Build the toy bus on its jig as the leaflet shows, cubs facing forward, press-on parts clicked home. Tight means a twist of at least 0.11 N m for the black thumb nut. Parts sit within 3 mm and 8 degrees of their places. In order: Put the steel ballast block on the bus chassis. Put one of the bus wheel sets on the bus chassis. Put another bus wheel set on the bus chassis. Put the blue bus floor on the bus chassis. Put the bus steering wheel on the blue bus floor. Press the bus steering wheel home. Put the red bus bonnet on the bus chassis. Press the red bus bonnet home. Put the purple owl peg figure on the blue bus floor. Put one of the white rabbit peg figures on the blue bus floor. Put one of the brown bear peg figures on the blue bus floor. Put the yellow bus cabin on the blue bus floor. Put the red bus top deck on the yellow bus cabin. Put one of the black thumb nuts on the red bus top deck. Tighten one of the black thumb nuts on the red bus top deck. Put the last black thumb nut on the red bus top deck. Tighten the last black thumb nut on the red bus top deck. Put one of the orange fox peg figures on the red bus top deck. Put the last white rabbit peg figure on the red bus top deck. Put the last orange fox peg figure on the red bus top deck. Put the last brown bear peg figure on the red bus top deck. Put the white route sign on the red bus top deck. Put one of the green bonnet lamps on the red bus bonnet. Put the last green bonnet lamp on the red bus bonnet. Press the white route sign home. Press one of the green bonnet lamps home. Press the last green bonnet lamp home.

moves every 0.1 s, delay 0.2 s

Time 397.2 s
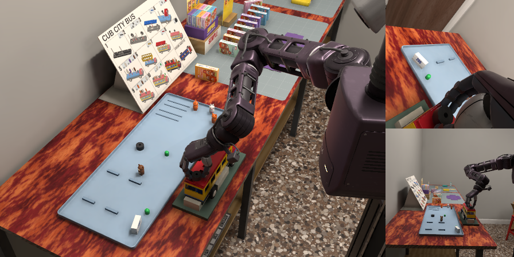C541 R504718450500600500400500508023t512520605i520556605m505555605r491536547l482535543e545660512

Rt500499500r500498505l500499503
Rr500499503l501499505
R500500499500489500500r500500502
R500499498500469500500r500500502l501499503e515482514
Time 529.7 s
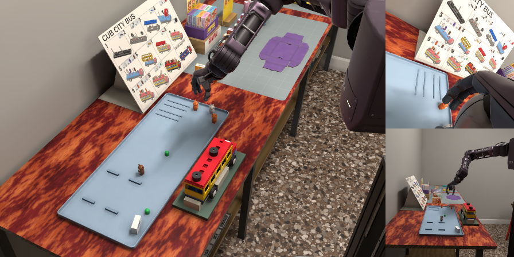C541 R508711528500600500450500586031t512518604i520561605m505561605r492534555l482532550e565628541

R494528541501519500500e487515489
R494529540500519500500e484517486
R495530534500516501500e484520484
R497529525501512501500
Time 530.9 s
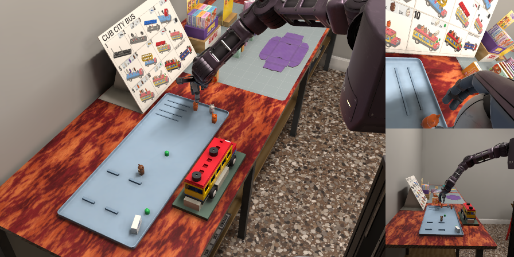C541 R504733554500600500488500599031t512518604i520561605m505561605r492534555l482532550e556641532

R500520498r500500501
R501510499i500501500m500501500r500500501
R501503499
hold
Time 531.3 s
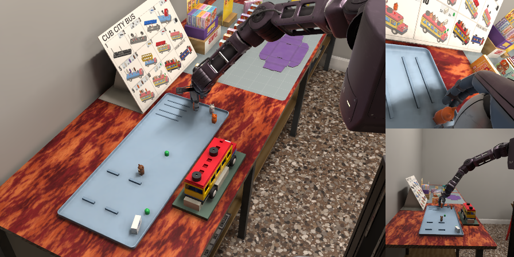C541 R504743554500600500488500599030t513518604i520560605m505561606r492534556l482532550e554649526

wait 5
R500499500
hold
hold
R501499499
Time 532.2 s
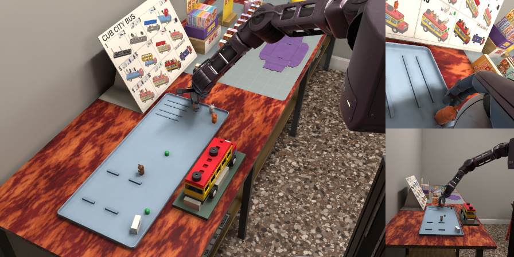C541 R504742554500600500488500599031t513518604i520561605m505561605r492534556l482532550e554649526

Rt500504500i500495500m500495500
hold
Ri500495500m500495500
Rt500503501i500495500m500495500
Ri500495500m500495500
Rt499503500i500495500m500495500
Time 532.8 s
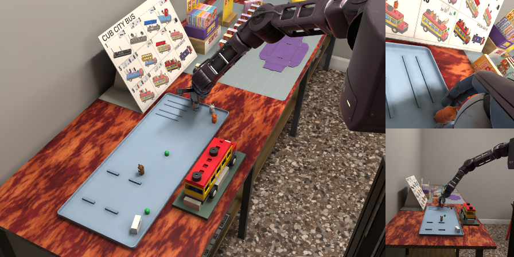C541 R504742554500600500488500599022t513521604i520556605m505556605r492534556l482532550e554649526

Rt499505500i500495500m500495500
Rt500505500i500495500m500495500
Rt500501500i500494500m500497500
Rt501505499i499498499m500498499r500500499
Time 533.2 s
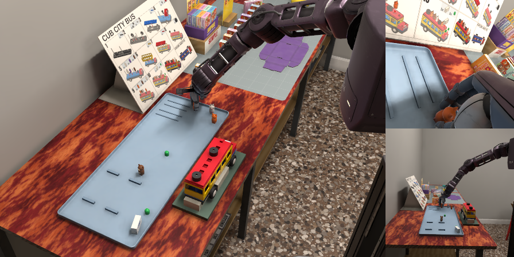C541 R504742554500600500488500599013t512524605i520550606m505550606r492534556l482532550e554649526

Rt501510497i499497498m500497498r500500497l500500498
Ri499498498
R501497498t501511497i499495498m500495498l501500498
R501488496t501509498r500500498l501500498
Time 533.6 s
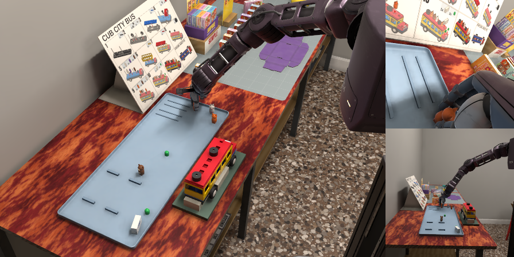C541 R504742554500600500488500599011t513525605i520549605m505549605r492534554l482532549e554649526

R501477491500498500500i499494499r500500498
R501470475500491500500e507473519
R502469458500485500500r500500498l500500498e507472518
R502474445500481500500
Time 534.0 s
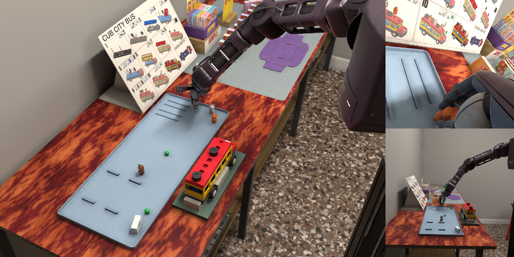C541 R504737552500600500486500599011t513525605i520549606m506549605r492534552l483532547e556643531

R502480440500480500500
R502484437500478499500r500501498l500501499
R502485438500478499500e493495497
R502486438499478500500e489495494
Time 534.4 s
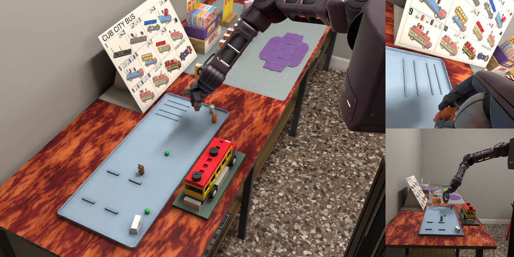C541 R505727531499600501461499592011t513525605i521548606m506549605r492533550l482533545e557637534

R502486438499478500500e487496492
R503486438500478500500e485499489
R502486439500479499500r499501499l500501500e483500486
R502486438500479499500e481500484
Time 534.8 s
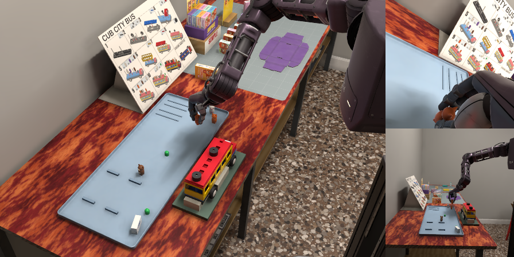C541 R505722510499600500438499579011t513525605i521548606m506549605r492534549l482533544e553636532

R502485438500479500500e479500481
R502485438500478500500e478500478
R502486438499478500500e477499475
R503488439499479500500e477499472
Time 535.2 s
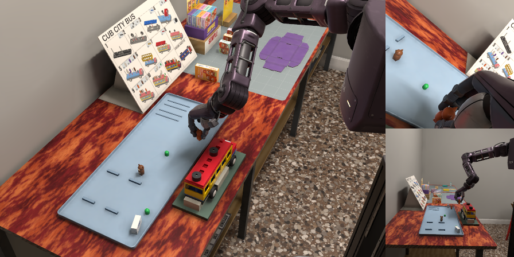C541 R506716483500600501416499554011t513525605i521548606m506549605r491535548l482534544e543636523

R503490441500480500500
R502500456500485500500
R501511473500490499500
R501512489
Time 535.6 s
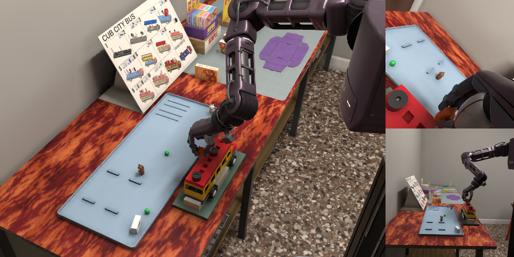C541 R507712460500600501404499529011t513525605i521548606m506549605r491535548l482534544e535637512

hold
R501501499
hold
hold
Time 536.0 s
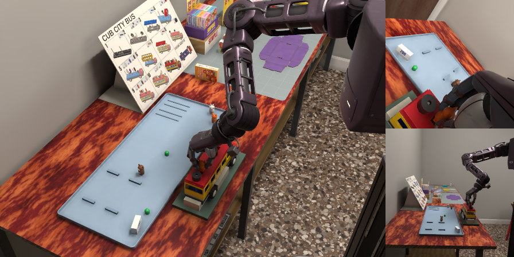C541 R507715456501600500403500523011t513525605i521548606m506549605r491535548l482534544e535639510

hold
R500501500500499501500
R499503500499498501500
R499505500
R500506500
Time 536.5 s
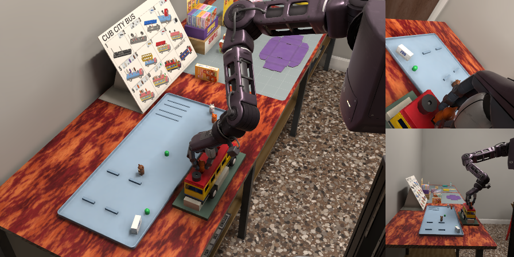C541 R507716456500600500403500523011t513525605i521548606m506549605r491535548l482534544e535639510

R501506499
R501506499
R500504499
R500502499
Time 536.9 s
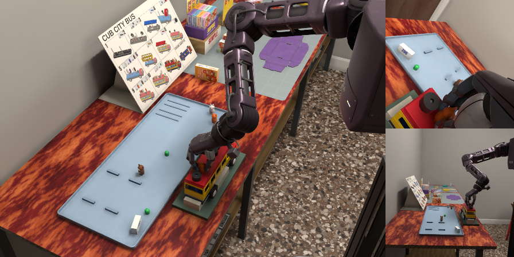C541 R507718456500600499402500522011t513525605i521548606m506549605r491535548l482534544e536641510

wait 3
Rt501508498i499496499m500497499
R501499499t500503500i500499500m500499500
R501498499t500499500i500501500m500501500
R500497499t500497500i500503500m500503500
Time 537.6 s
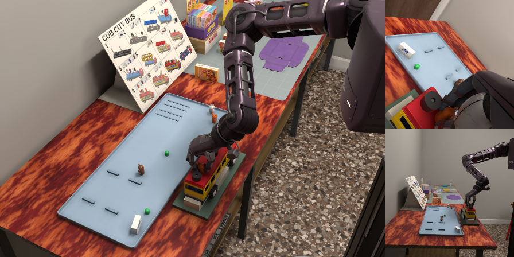C541 R507719456500600499402500522011t513524605i521548606m506549606r491535548l482534544e536641510

R500492499t500495499i500505499m500505499e497493500
R501486501t500490499i501514499m500512499r500499503l500499502e498489503
R503481512500501500500t500495500i499511500m500510500l501498503e504485515
R504482526500503500500t500498500i499507500m500506500l501498503e511484524
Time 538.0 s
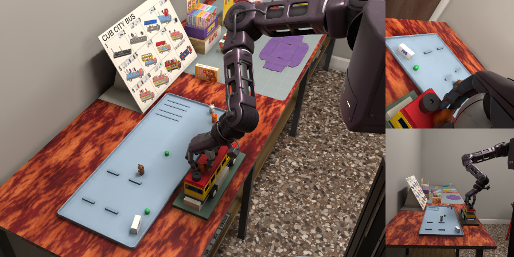C541 R507716456500600499402500522023t512519605i521555605m506555605r491535549l482534545e535639510

R506492542500505500500t500501500i499501500r500500502l501499502e520487533
R507502552500506500500e527490537
R508509557501506500500t500501500r500500502l500500502e532494537
R508511557501506500500e534495534
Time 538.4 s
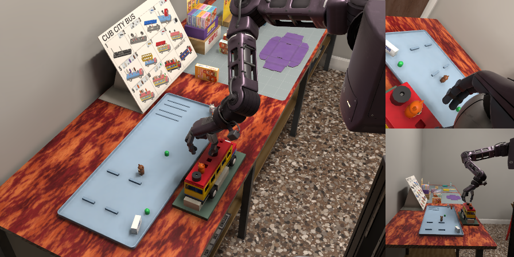C541 R508712468500600499403500526032t513517605i520561605m506561605r491534552l482532547e539634518

R508513557501507500500r500500502e537498532
R508512558500507500500r500500502l500500501e542502530
R508512558500506500500e540500526
R508511557500506500500e539499522
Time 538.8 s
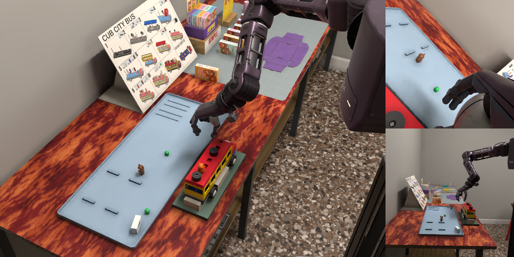C541 R511717494500600500407500536031t513517605i520561605m506561605r491534554l482532549e557633535

R508512557501506500500
R507512558501507501500
R507512557500506501500
R508512557500507500500
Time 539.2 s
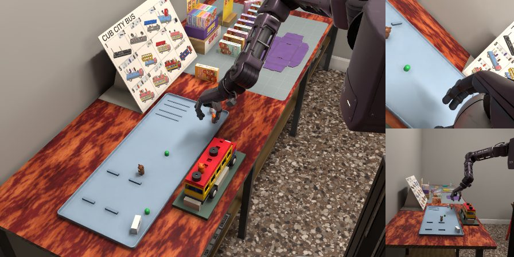C541 R514722517500600500410500543031t513517605i520561605m506561605r491534555l482532550e570632542

R508512557500506500500
R507514555501506500500
R505517546501505500500e503504500
R504519534501504500500e496508497
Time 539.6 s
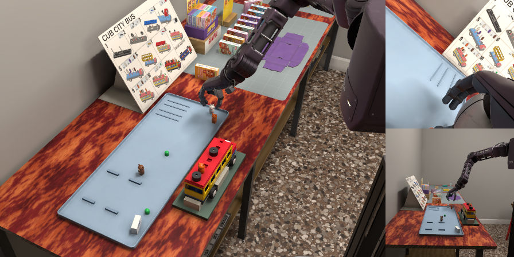C541 R517727540499600500414500551031t513518605i520561605m506561605r491534555l482532550e578632545

R502514519500503500500
hold
hold
hold
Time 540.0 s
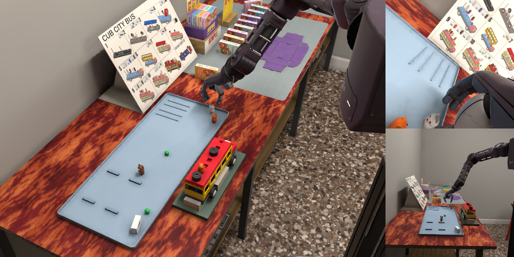C541 R518733549500600499416500554031t513518605i520561605m506561605r491534555l482532550e577634544

hold
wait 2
R500500498
hold
R500500499
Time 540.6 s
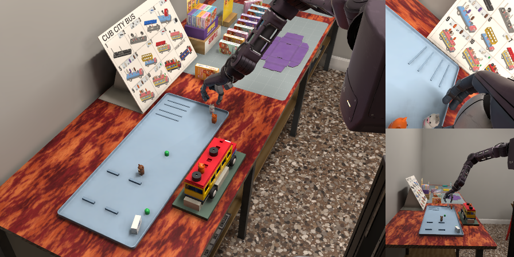C541 R518733549500600500416500554031t513518605i520561605m506561605r491534555l482532550e576634544

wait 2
R500512499501499500500
R500523499
R501526499500499500500
R500519499
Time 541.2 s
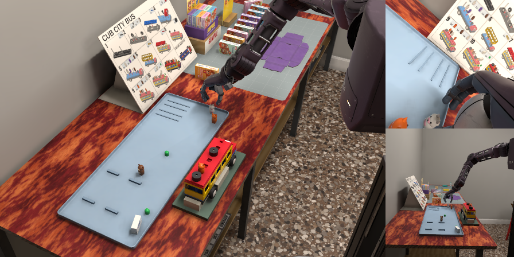C541 R518736549500600500416500554031t513518605i520561605m506561605r491534555l482532550e575638543

R500510499
hold
hold
hold
